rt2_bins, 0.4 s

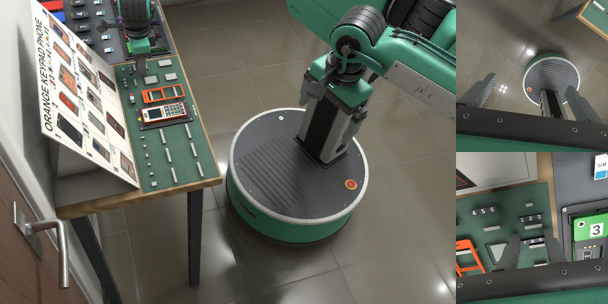R 510 -290 15, 0 -2 -100, -34 -94 1, 37. L 398 269 252, 0 0 -100, 0 -100 0, 110. Base. Camera 928 568 893, -40 -43 -81, -79 61 7

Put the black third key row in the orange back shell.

0 128 128 133 128 128 128 173 128 128 128 128 128 128 0 128 128 128
